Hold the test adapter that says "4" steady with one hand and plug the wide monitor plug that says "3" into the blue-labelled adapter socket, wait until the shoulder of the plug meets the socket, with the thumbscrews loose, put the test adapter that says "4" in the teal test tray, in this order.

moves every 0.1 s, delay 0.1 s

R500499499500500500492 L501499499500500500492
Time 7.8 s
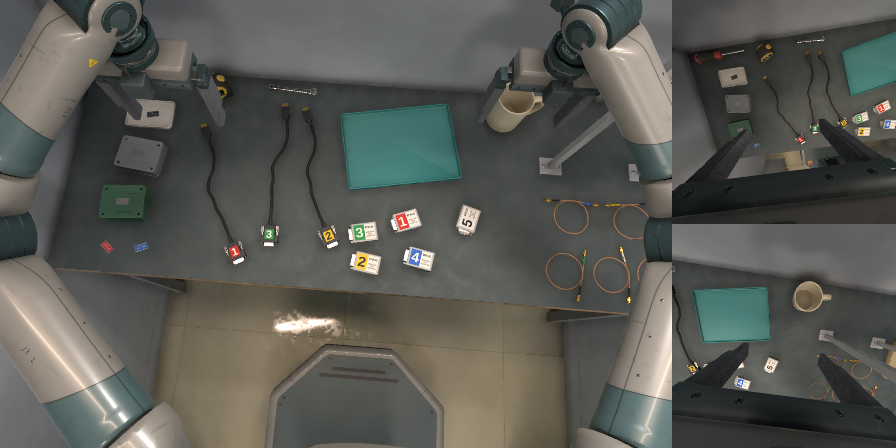C576 R586689343500600500600500492128e629656278 L437671335500600500600500492128e389639275

R498501496501498500500 L502502496
R495504491501494501485e507497497 L505507493499500500484e498498498
R490508484502489501500e515494492 L509515488e495493495
R485511477503484502492e519491487 L512522483498499500492e494489493
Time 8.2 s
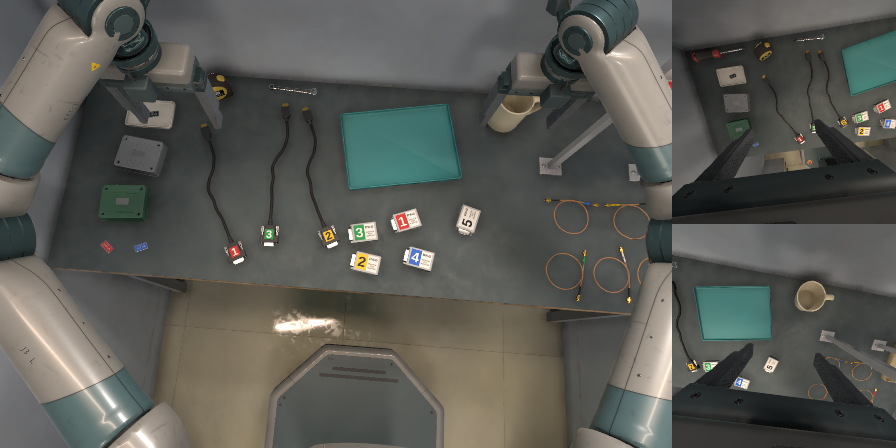C576 R584690341500600501600500496112e630656277 L438673334500600499600500492112e388639274

R481513472503481503500e521491487 L514527479497499500500e493490492
R479515470503479503492e520489486 L515529478497499500492e495493494
R478516470503479503500e517494488 L516530478497499500500e498500498
R478516470503479503492e514502490 L516531479497499500491e499503500
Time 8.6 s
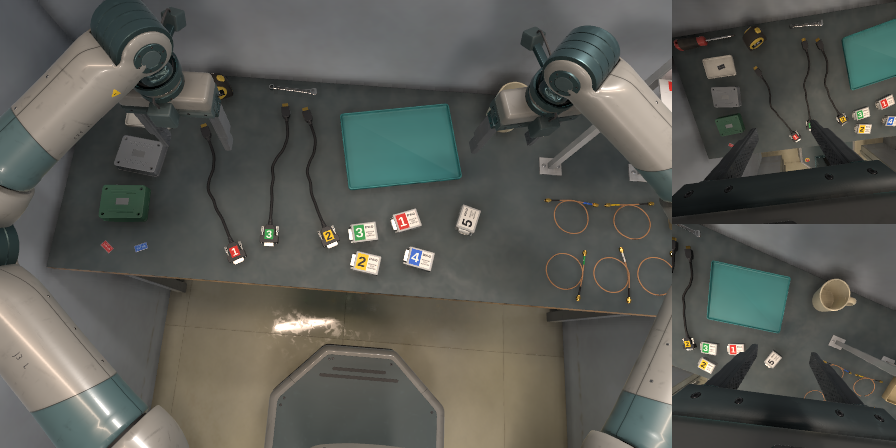C576 R578695332497600505598502519096e638652273 L443682327499600497600501493096e386636271

R478516470503479504500 L516530479497499500500e499514502
R478516470503479503492 L516530479497499500492e500516503
R479516470503479503500 L516530478497499500500
R479516470503479503491 L516530478497499499492
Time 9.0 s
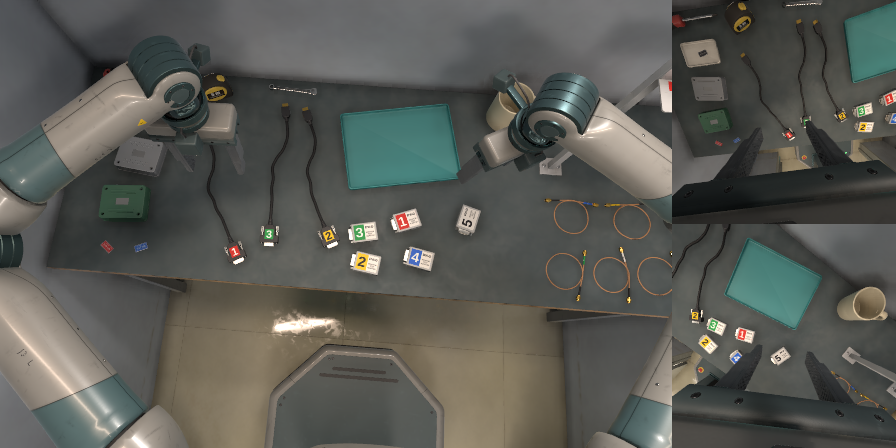C576 R570701322492599508590504544080e643654269 L449694320499600493600501494079e385639271

R479516470503479503500 L515530478497499499500
R478516470503479503492 L515531479497499500492
R478517470503479503500 L515531479497500500500
R478518470503479503497 L515531480497500500497
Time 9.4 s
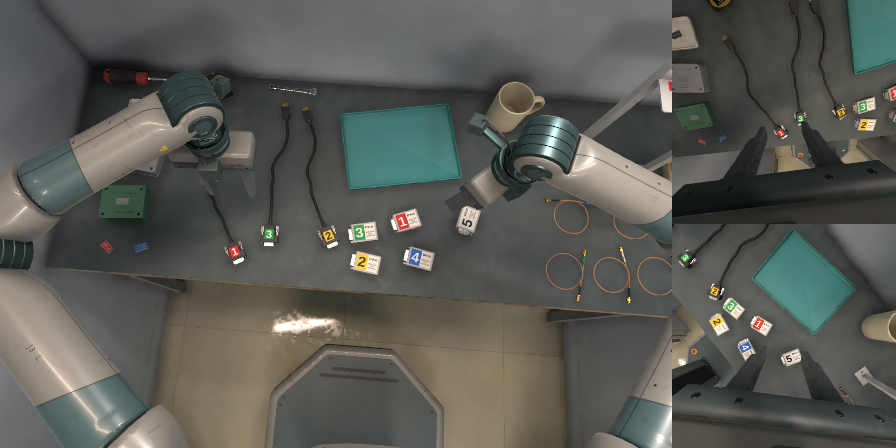C576 R563707312487599509575504566063e645659267 L454705313499599489600500495063e385644272

R479520470503479503500 L515531480497499500500
R479521469503479503500 L514532480497499500500
R478525469503479503500 L514533481e506513506
R478529469503480503500e498515498 L513533482498500500500e506514505
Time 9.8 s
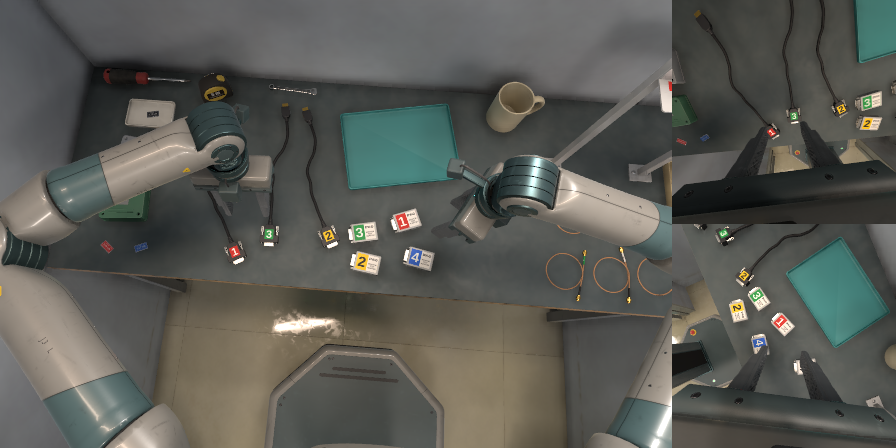C576 R554716300481598509553503585060e646667266 L460718306499599486600500496060e386651273

R479532471503481503500e497522497 L512531484498499500500
R482532475503483502500 L510528487498499500500
R486529479502486502500 L507523489
R489523484502489502500 L506517492499500500500
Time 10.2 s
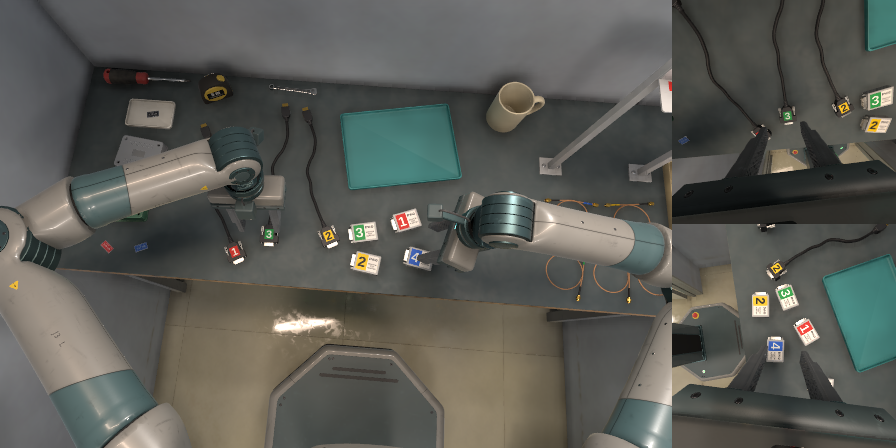C576 R548728291477597508533501594060e645674265 L464729301499599483600501497060e388656275

R493514489501493501500 L504511494
R497507494
hold
hold
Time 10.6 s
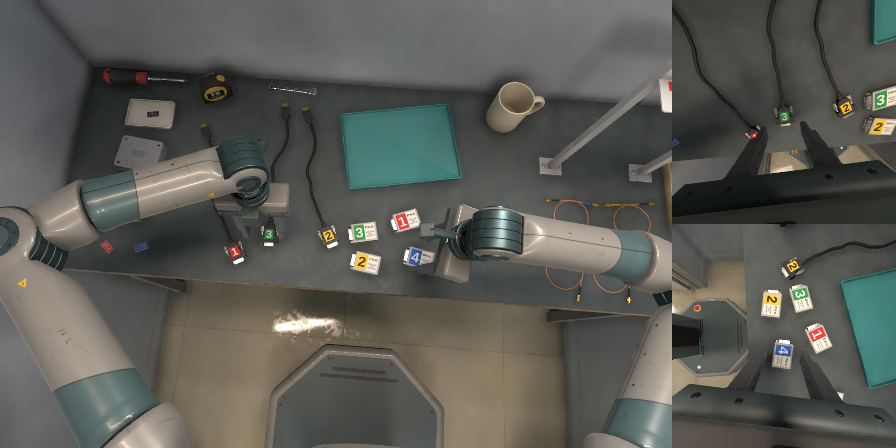C576 R546732288475597507527500596060e644677264 L465732300499598483600501497060e389658275

R500499499
hold
hold
hold
R500498498 L500498499
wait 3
R501500499500499500492 L500500499500500500490
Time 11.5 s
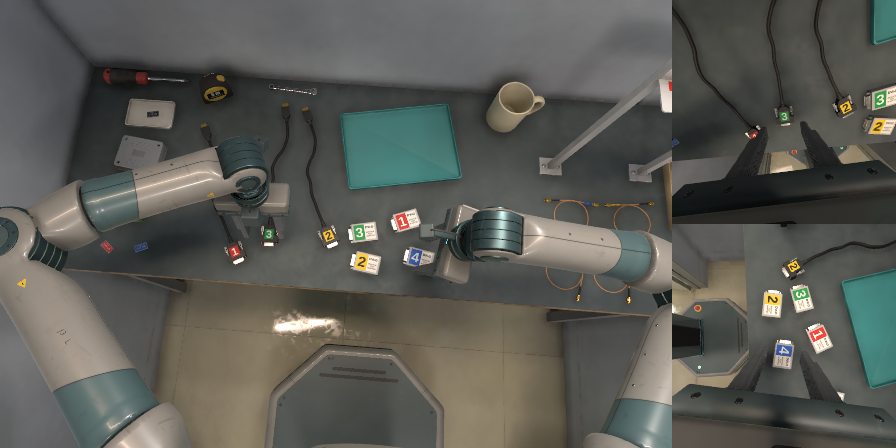C576 R546731288475597507528500596060e644677264 L465731300499598483600500497060e389657275

R501505499 L501505499
R501512499 L501512498500500499500
R501520499501500500500 L502519498
R501524500 L501524499
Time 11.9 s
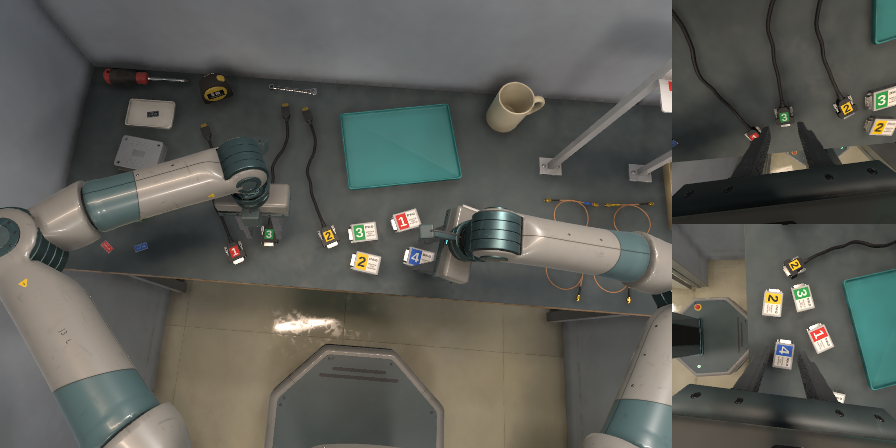C576 R546733288475597506527501596052e644678264 L465733300499598483600500497050e389658275

R501523500 L501523499
R501520499 L501520499
R501515499 L501515499
R500511499 L500510499
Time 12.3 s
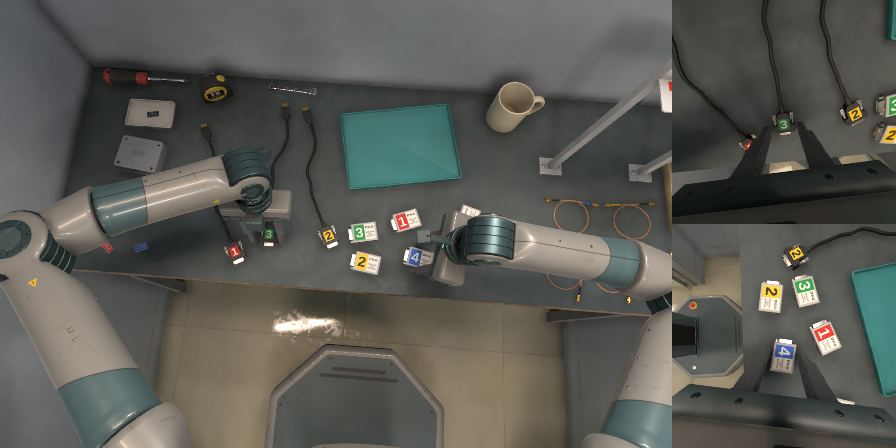C576 R546742288475597507527500596052e645684261 L465742300500598483600500497050e389664275

L500506499
hold
hold
R500500499500500500460 L500499499500500500460
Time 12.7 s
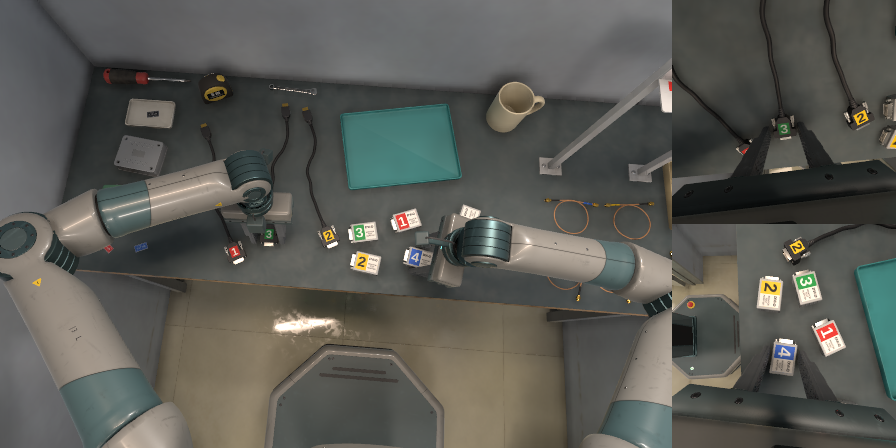C576 R546744288475597507527500596052e644685261 L465745300500598483600500497050e389665275

R500499499500500500460 L500498499500500500460
R500499499500500500460 L500499499500500500460
hold
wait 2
R501492499 L500487501
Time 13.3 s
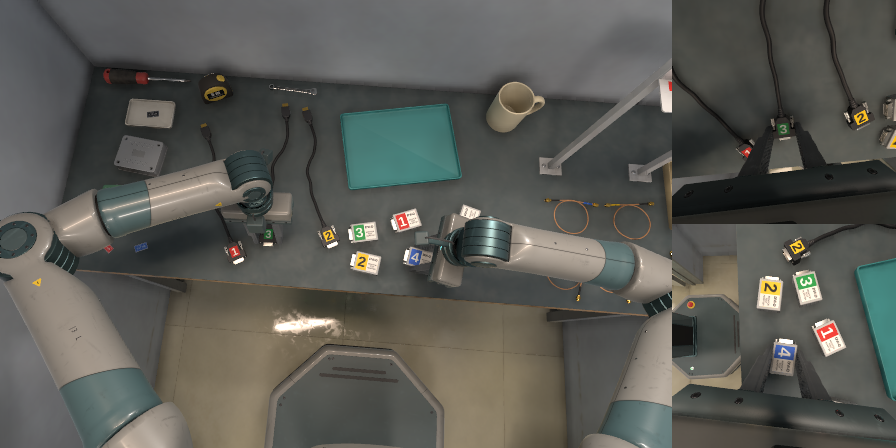C576 R546744288475597507527500596041e644685261 L465745300500598482600499497039e389665275

R501484499 L500474502
R501473499 L501457504e500477503
R500465499 L501445505e501470504
R499460500499500501500 L502437507
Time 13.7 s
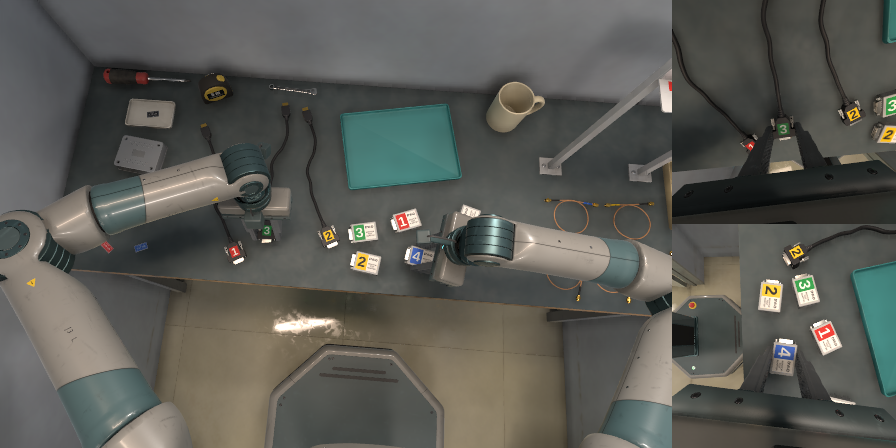C576 R546738288475597507527500596041e645680262 L465735301500599483600499497039e389658275

R498459502498499503500 L504435508502500498500
R495462507497499507500e503480502 L509440512506501493500
R493467511496499510500 L515447515510502489500
R491472514495499512500 L519458517513503485500
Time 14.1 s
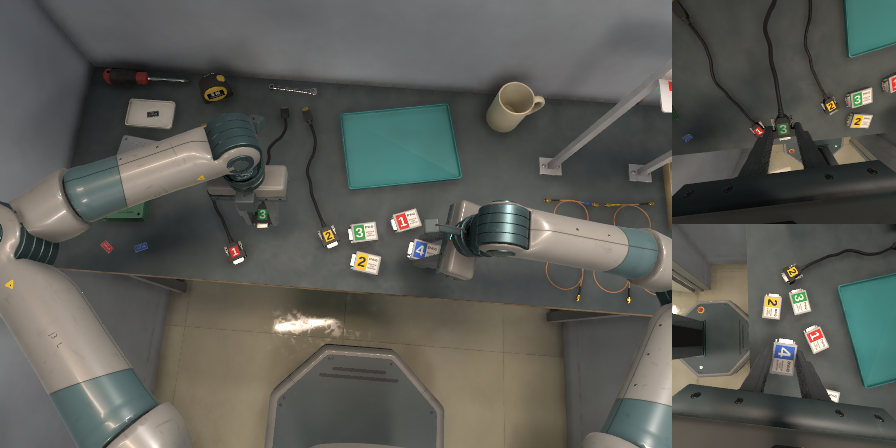C576 R545726289472596505526502596041e645675264 L467715304503599486600497496039e389650275

R490477515494498513500 L521467517514503484500
R490480516494498513500 L522474517515502483500
R490483515494498513500 L522478516515502483500
R490484515495498513500 L522481516515503482500
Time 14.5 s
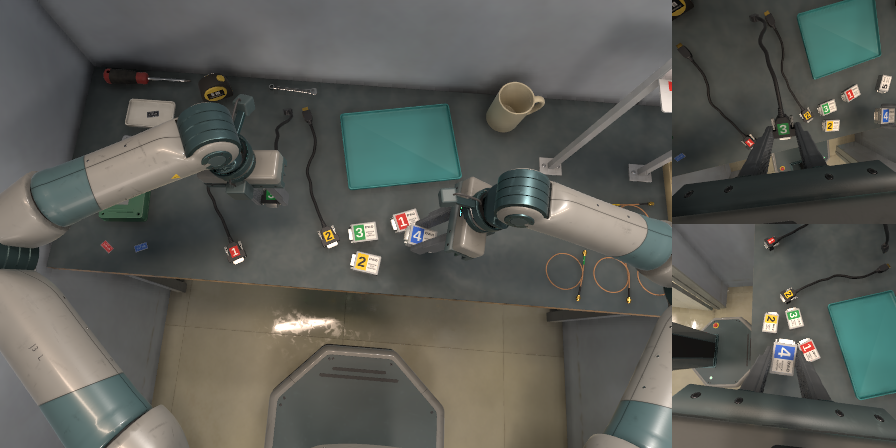C576 R542717295456590497523515596041e647674263 L474702311523597503597477490039e383647270

R490485515495498513500 L521482515515503482500
R490486515495498513500 L521484515515503482500
R491487515494498513500 L521484514516503483500
R491487515494499513500 L522486514516503483500
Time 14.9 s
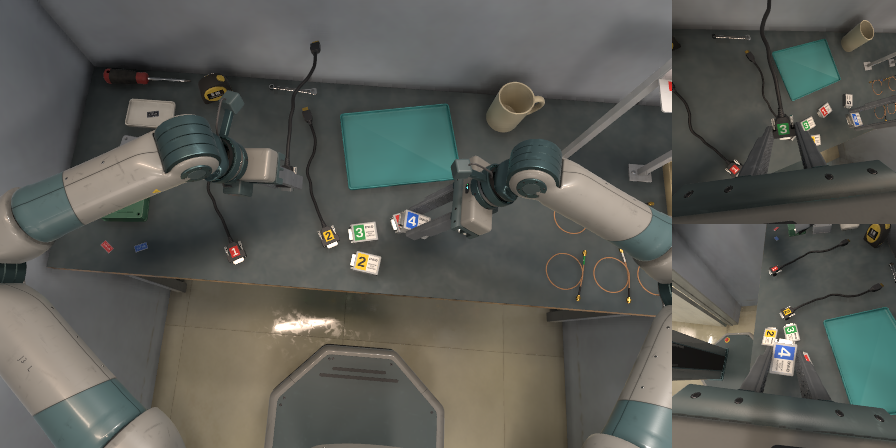C576 R538712301443581489517525595041e645677263 L482696317543588519590460481039e378651265

R492488515494499513500 L522486514515502483500
R491488515494499513500 L521486514515502482500
R491488515494498513500 L520486513515503482500
R491488515495498513500 L520487512516503482500
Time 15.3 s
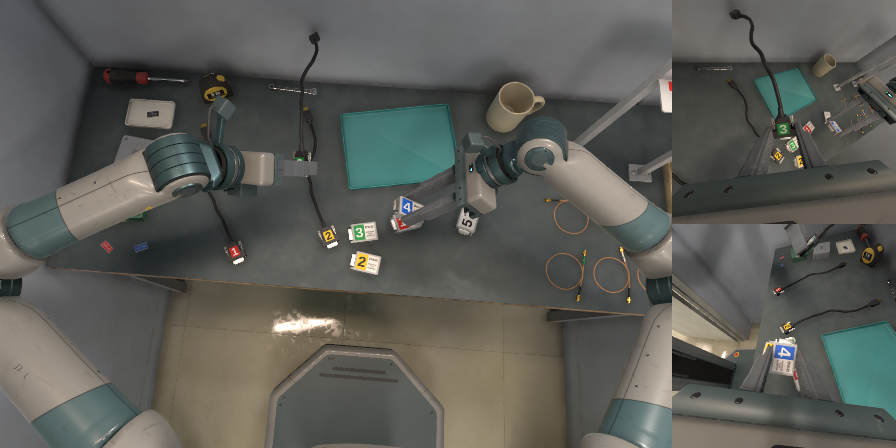C576 R535708307431570482510535593041e642681264 L489691322561573533579447470039e374657260

R492488515495498513500 L520486512516503483500e493517490
R492488515495499513500 L520486512515502483500e495517492
R492488515494499513500 L521486512515503483500e498520495
R492488515494499513500 L521486511515503482500e501522497
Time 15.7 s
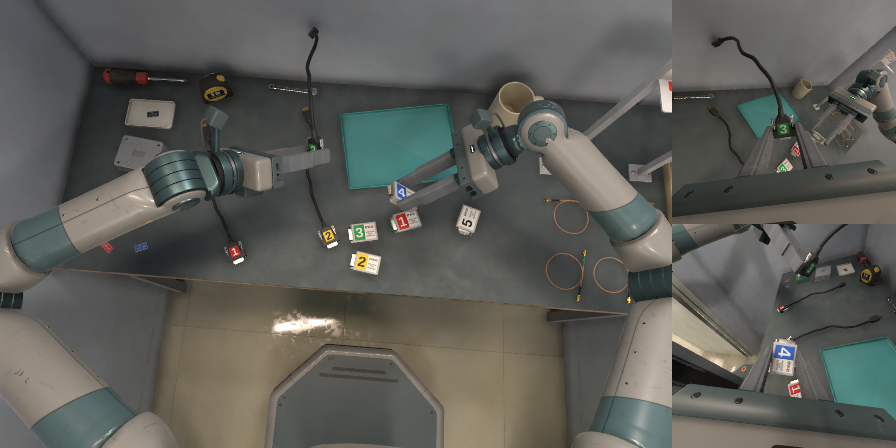C576 R532704312422557475502542591041e637686266 L496687327575551542566439456039e372663257

R492488516494498513500 L520486511516503482500
R492487516494498513500 L519486511515502483500
R492487515494498513500 L519486511515502483500
R492487515494498513500 L519487510515502483500
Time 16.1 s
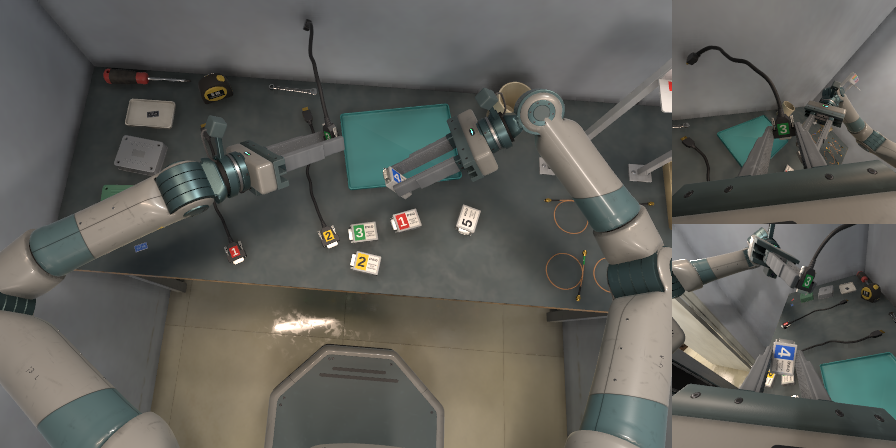C576 R528699318415542469493549587041e630690269 L503682332585526546551436443039e374671257

R493487515494499513500 L520487509516502483500
R493487515494499513500 L520487508516503483500
R493487515495499512500 L520489507515503483500
R494488514495498511500 L519493505513502485500
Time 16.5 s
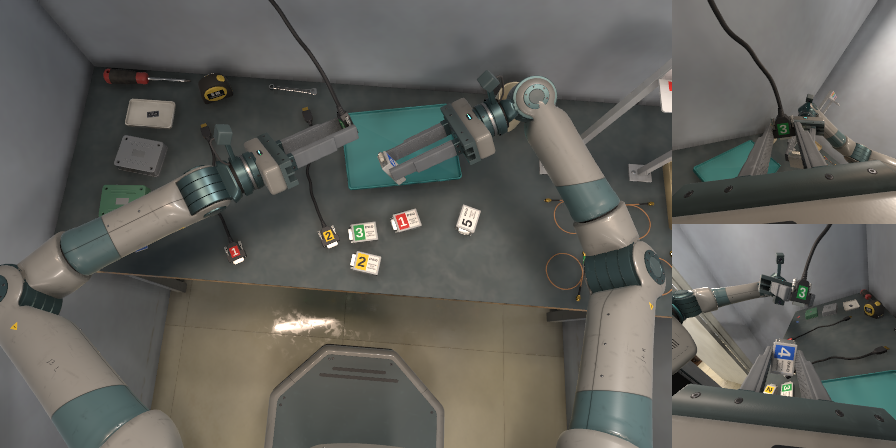C576 R526696323410527465484553583041e624692272 L509678335589503546538439431039e378680259

R495490512496499510500 L519500501510501487500
R496492509496499508500 L516506497507501492500
R497493506497499506500 L514511493
L509508493
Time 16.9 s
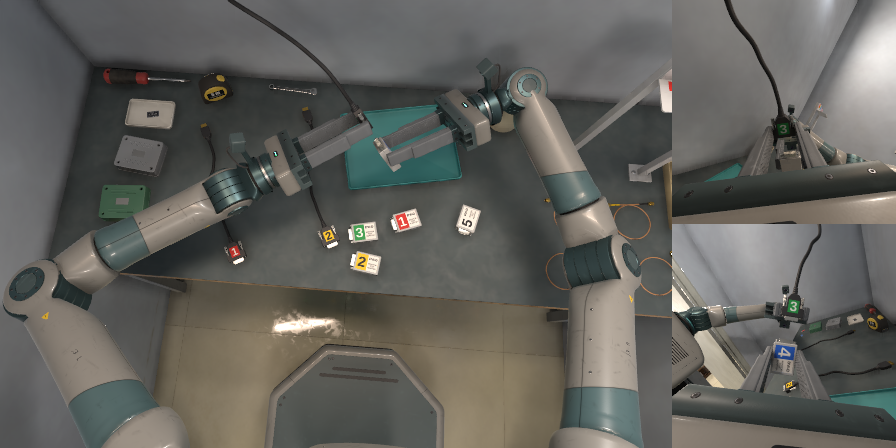C576 R524692329408513462475556579041e615694275 L516679336589482542526444422039e385691262

L505504495
hold
hold
hold
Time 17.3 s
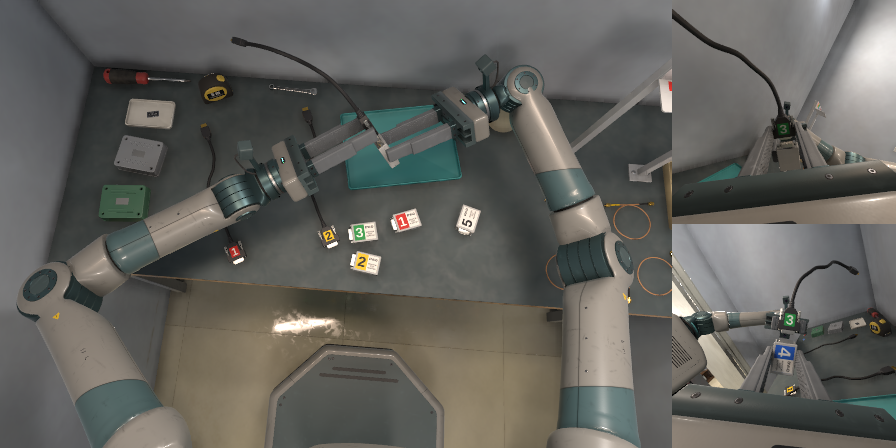C576 R523691329408511461473556579041e614694275 L518681335589482542526444421039e386693261

hold
hold
L501499498
L502499498
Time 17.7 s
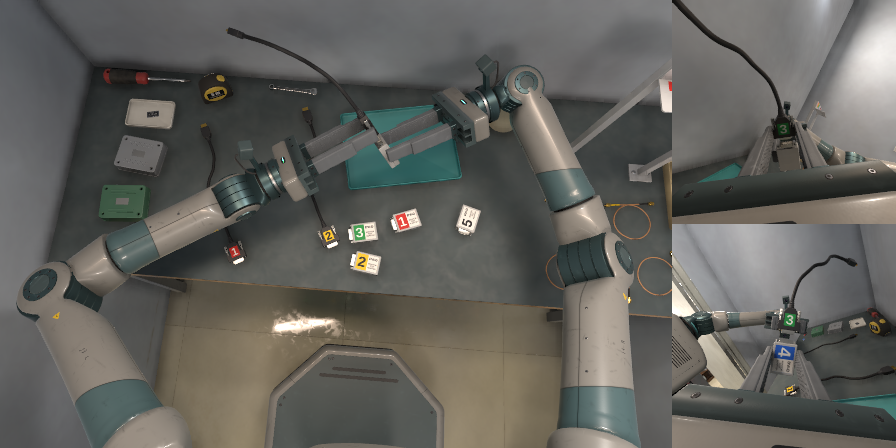C576 R523691329408511461474556579041e614694275 L518681335589482542526444421039e386693261

hold
hold
hold
hold
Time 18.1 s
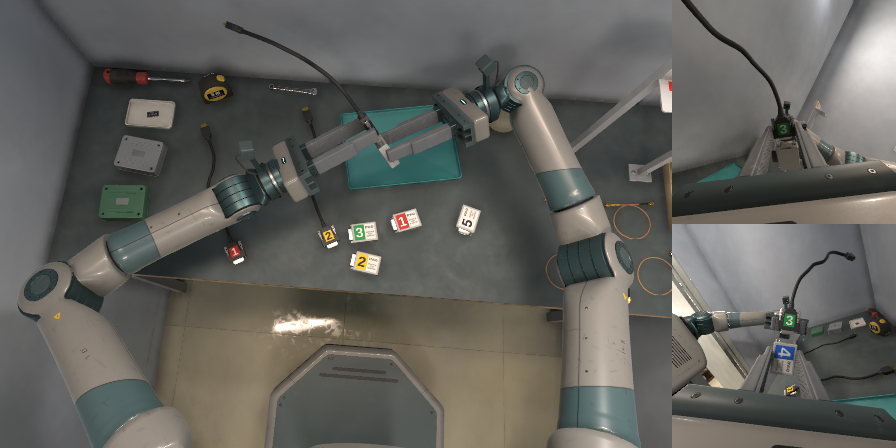C576 R523691329408511461474556579041e614694275 L518681335589482542526444421039e386693261

hold
hold
hold
hold
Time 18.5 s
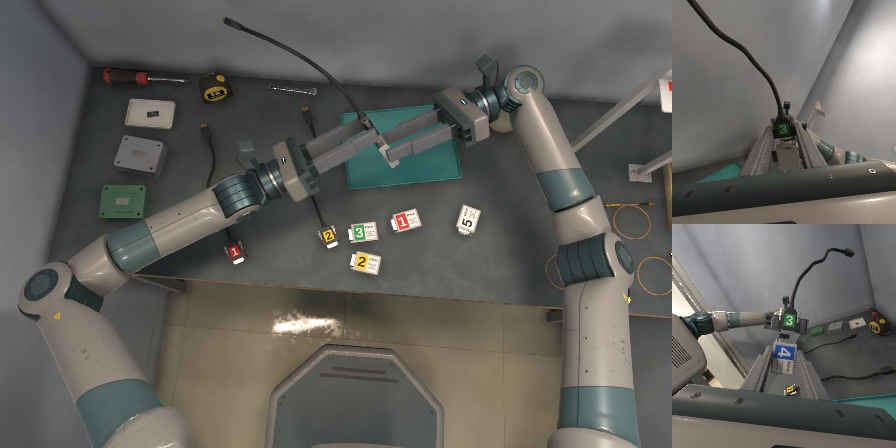C576 R523691329408511461474556579041e614694275 L518681335589482542526444421039e386693261

hold
hold
hold
hold
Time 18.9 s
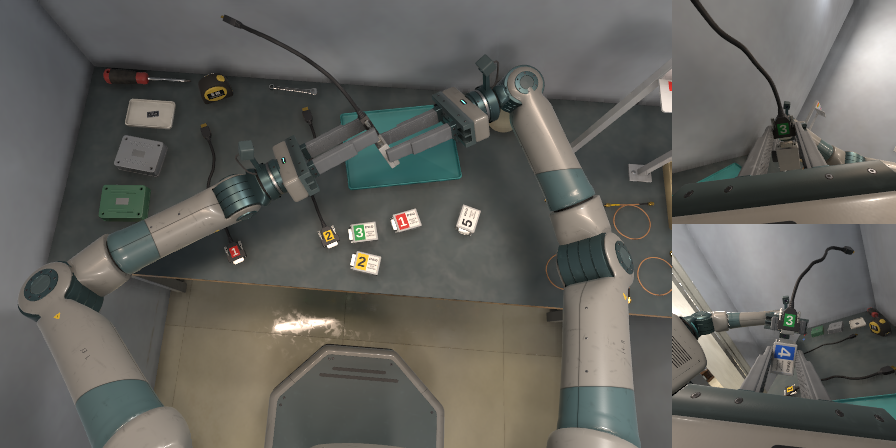C576 R523691329408511461474556579041e614694275 L518681335589482542526444421039e386693261

hold
hold
hold
hold
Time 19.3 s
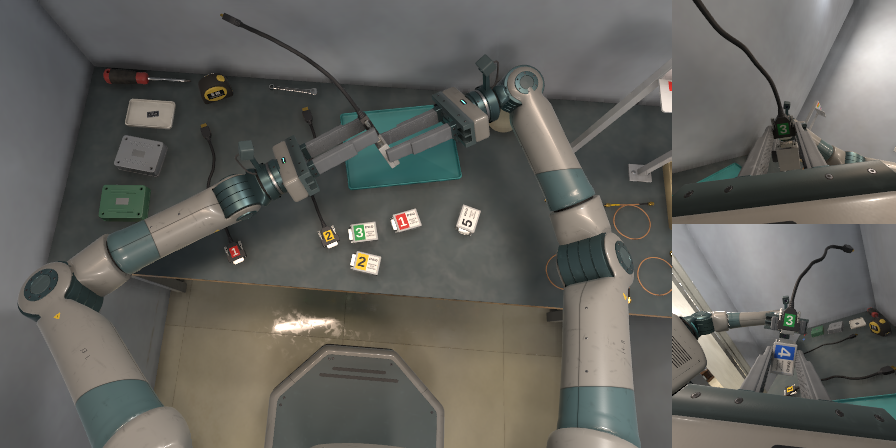C576 R523691329408511461474556579041e614694275 L518681335589482542526444421039e386693261

hold
hold
hold
hold
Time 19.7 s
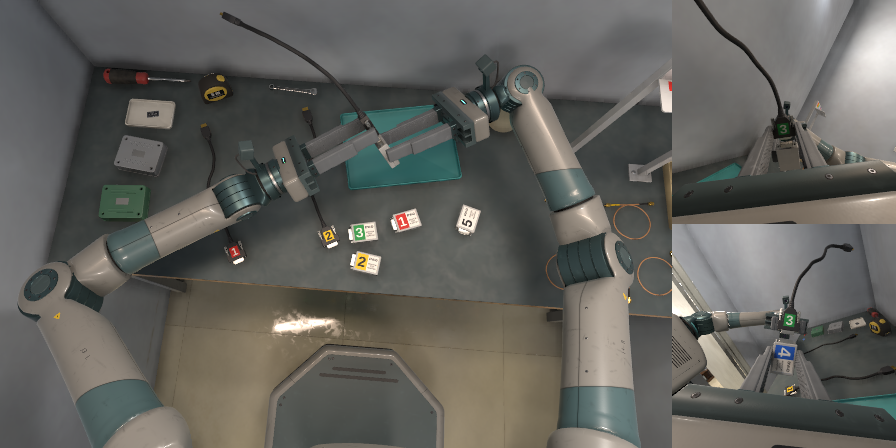C576 R523691329408511461474556579041e614694275 L518681335589482542526444421039e386693261

hold
hold
hold
hold
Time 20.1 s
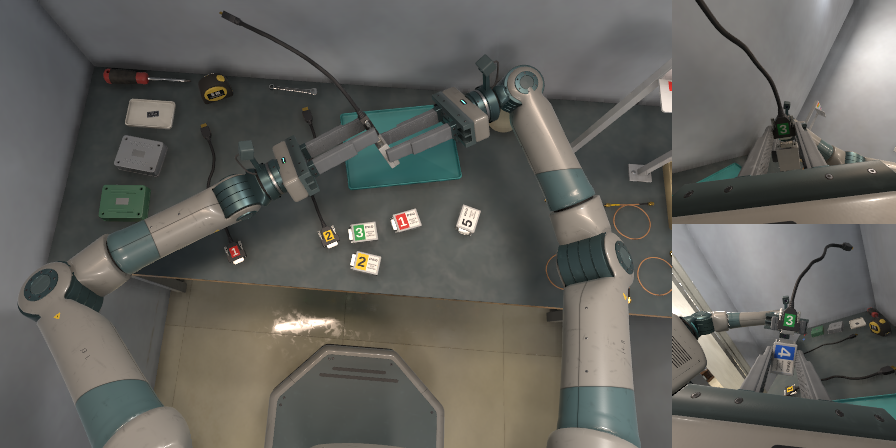C576 R523691329408511461474556579041e614694275 L518681335589482542526444421039e386693261

hold
hold
hold
L502501497
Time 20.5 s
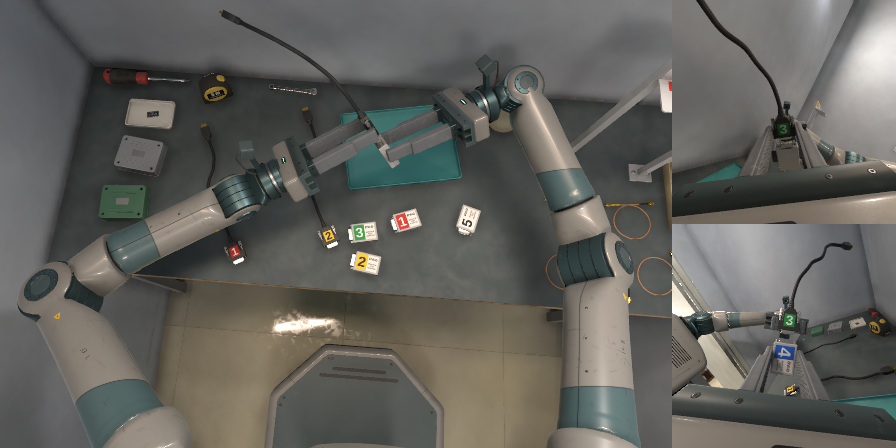C576 R523691329408511461474556579041e614694275 L518681335589482542526444421039e386693261

L502502495501499500500
L503503495
L503503496
L503502497
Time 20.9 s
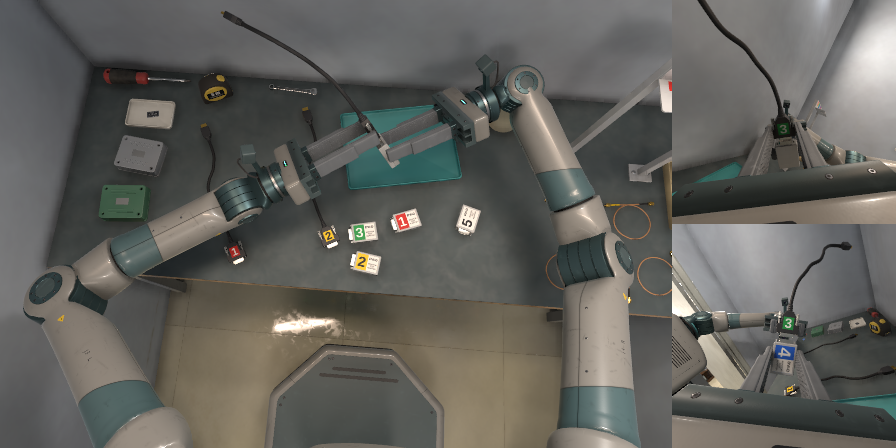C576 R523691329408511461474556579041e614694275 L519682334588481543526444421039e387697260

L503502497
L504503497
L504503496
R499497500 L504504496
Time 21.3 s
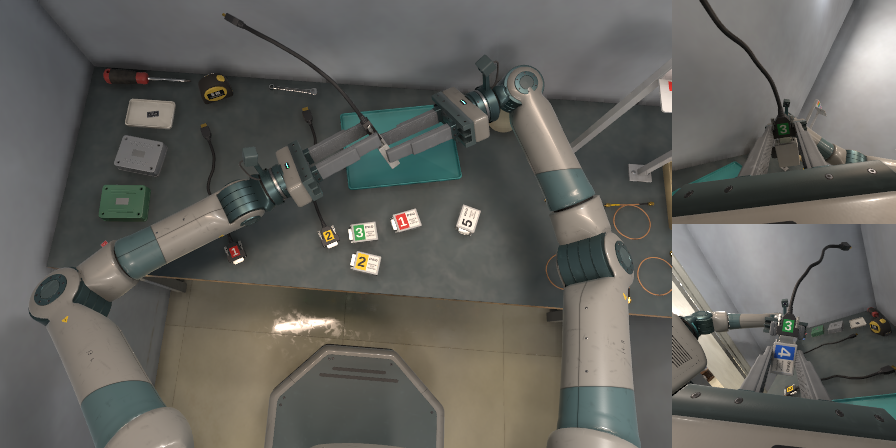C576 R524692329409511461474556579041e614694275 L519683334588481543527445421039e388699260

R497494501e498493503 L504504496
R496493502e497493503 L505505495
R496491502 L506506494
R495490502 L507507494
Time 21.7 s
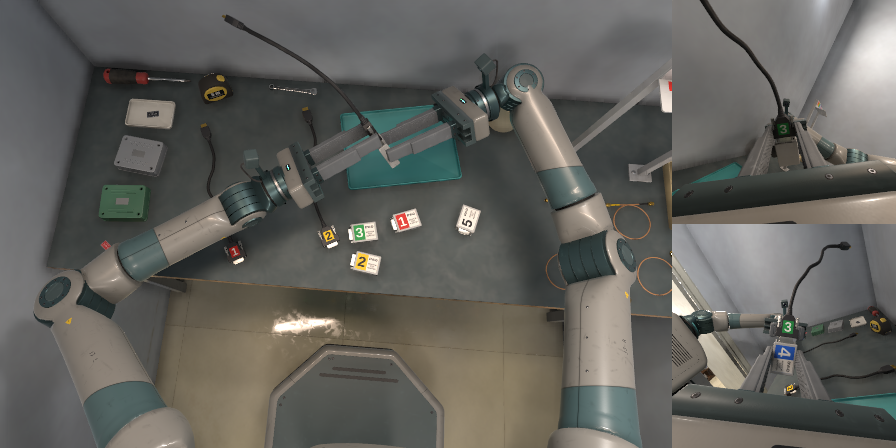C576 R523692329409512461474556578041e614692276 L520683334588480544527445421039e388700259

R494490503 L508508493
R494490502
hold
R496492501 L506505494
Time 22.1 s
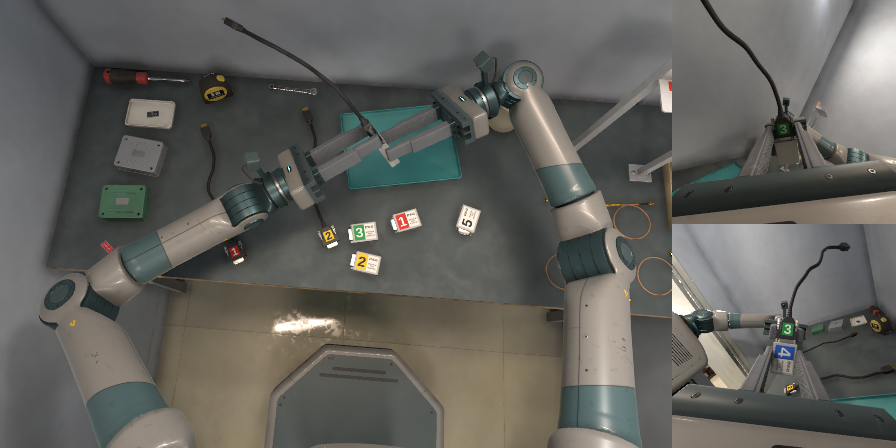C576 R523691330409513460473556578041e614691277 L520684334587479544527445421039e389703258

R498494500 L505503496
R499497499 L503501497
R501499498 L502499497
L500498498
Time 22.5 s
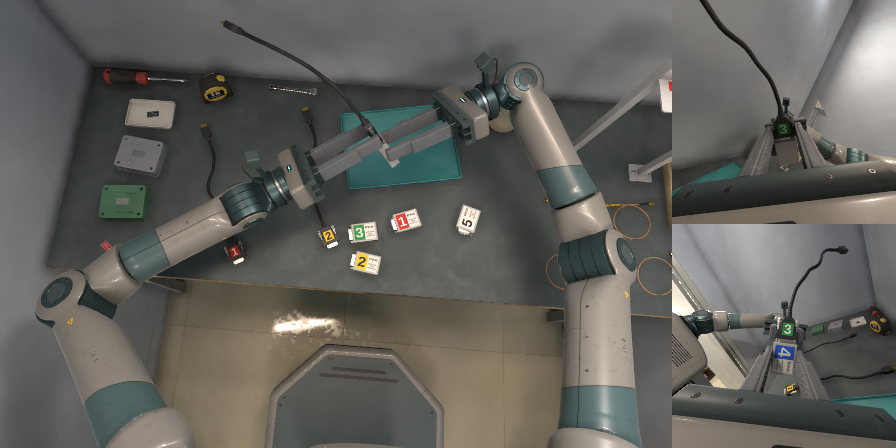C576 R523691329409511461473556578041e614693276 L520684334588481543527445421039e388700259

L499496499
hold
R501500499
hold
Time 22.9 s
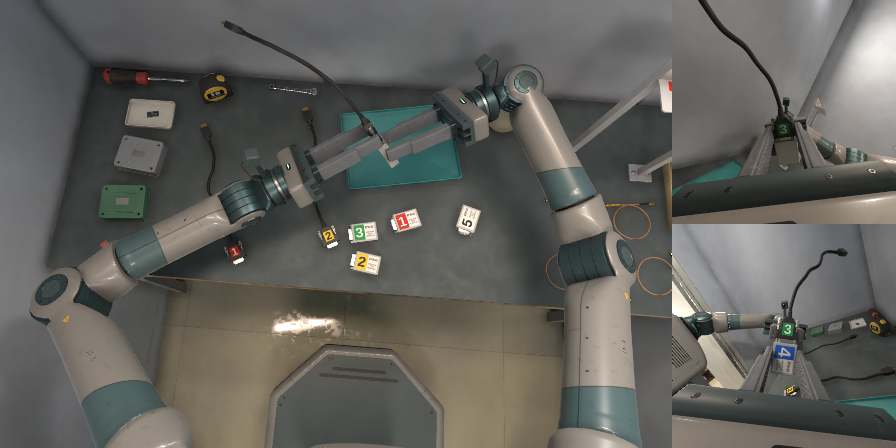C576 R523691329408511461473556578041e615693276 L520683334589482543526445421039e388698260

hold
L500498499
L500498499500500499527
hold
L501499498
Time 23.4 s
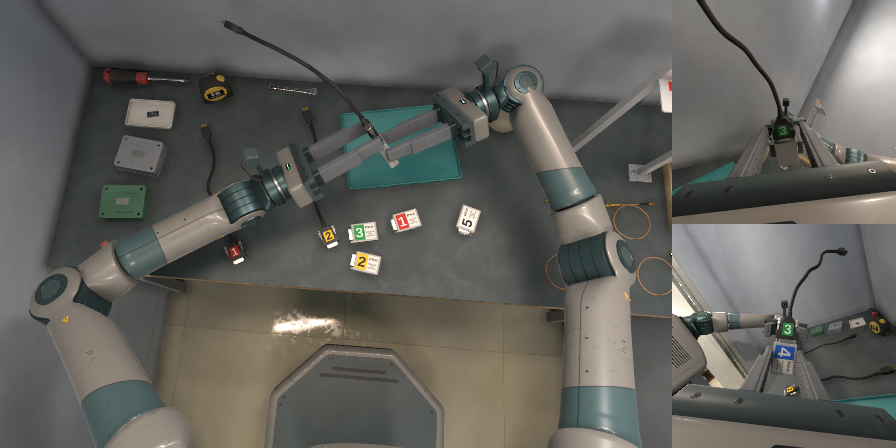C576 R523692329408511461474556578041e615693276 L520683334588481543526444421066e388698260

hold
L500500498
L494501495
L485502492
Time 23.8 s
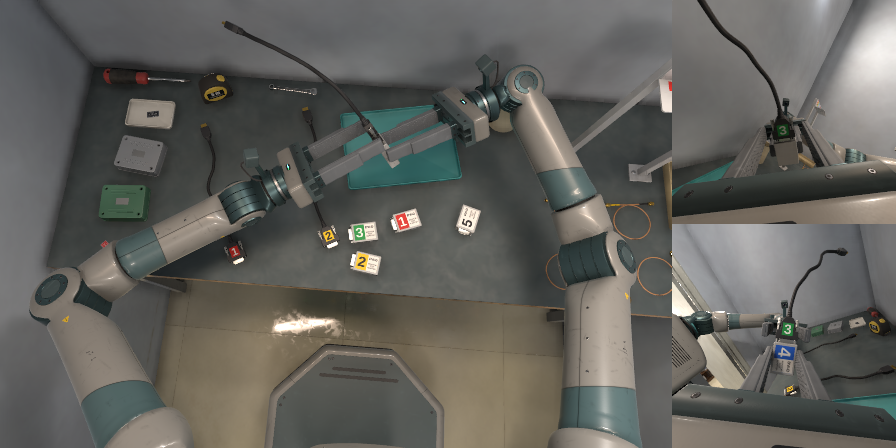C576 R523692329408511461474556579041e615693276 L519683333588481543526444421066e387698259

R499499500502500497500 L474501486
R499499502505500494500 L466497483
R498500505508500488500 L469489483
R497501507510500484500 L476481487
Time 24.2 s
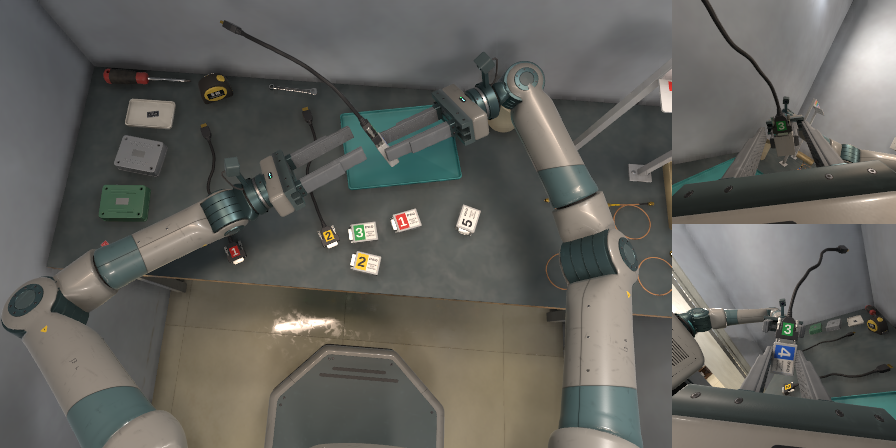C576 R523692330409519462477554581041e615690277 L509683328588481543526444421066e378691253

R497502508511500482500 L486478491
R498502509512500481500 L491482494
R499501510512501481500 L496488496
R499501510512501481500
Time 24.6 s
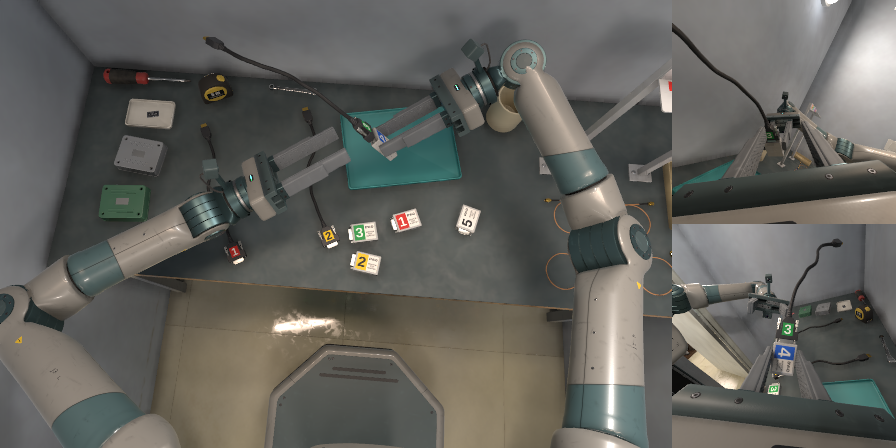C576 R522693333415541466487547587041e614682280 L504677326588481543526444421066e374686251

R499500510512500481500
R500500510512500481500e492465511
R500500511512500481500
R501500511512500481500
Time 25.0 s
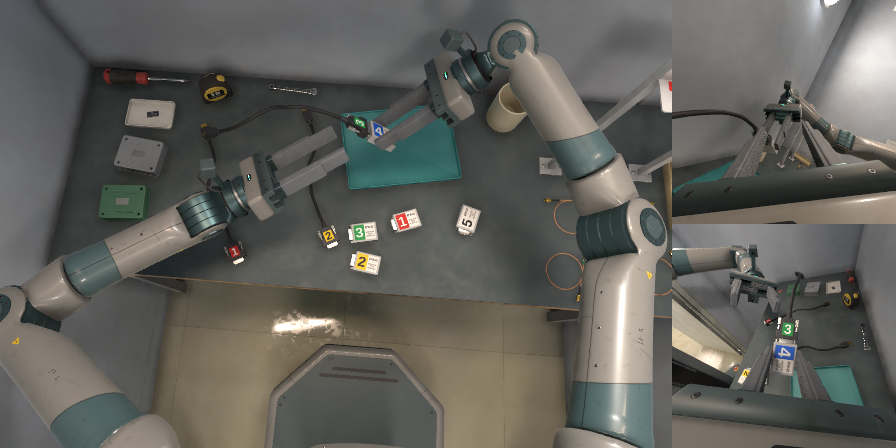C576 R521694338428564474497536593041e613671283 L504677326588481543526444421066e374686250

R501501511512500481500
R501502511512500480500
R502505511512500480500
R502508511512500481500
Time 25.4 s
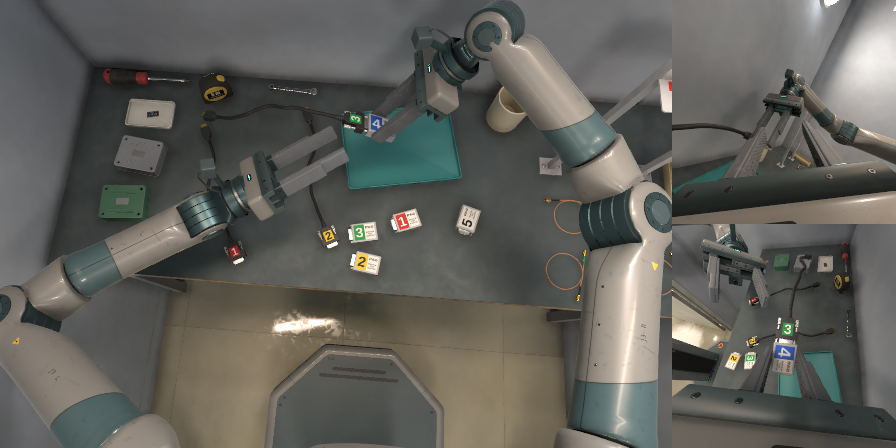C576 R521695342446583484504521598041e609660286 L504677326588481543526444421066e374686250

R504516510512500481500
R506524510512500482500
R508539508510500485500
R509551506508500489500e496515501
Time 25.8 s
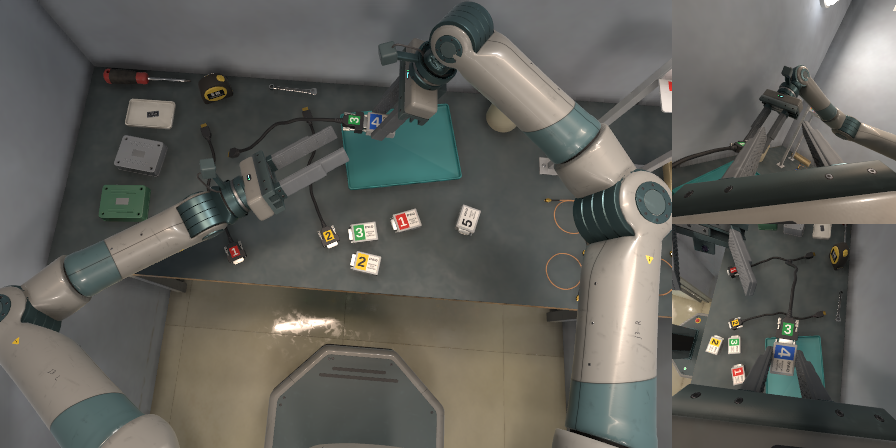C576 R522703346469595499507504600041e604654288 L504676326588481543526444421066e374686250

R510561503e501525499
R511562500502500497500
R510558498
R509551497
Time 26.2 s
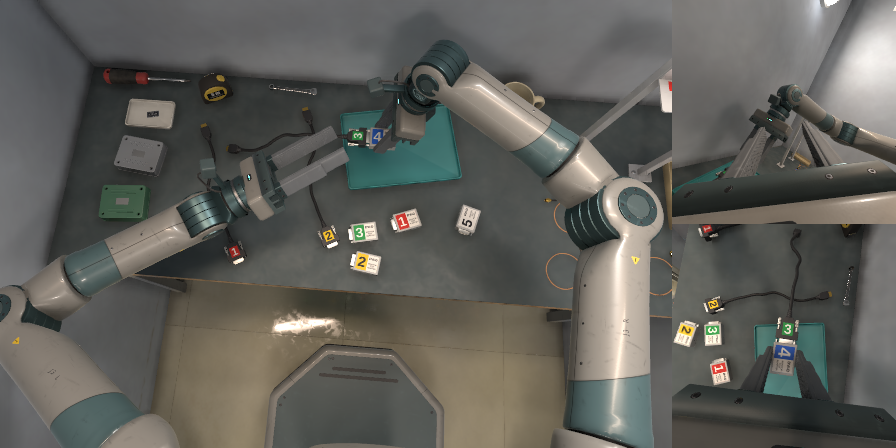C576 R525723348474597502507500600041e604661287 L504677326588481543526444421066e374686250

R507542498
R506535498
R505527499
R505521498
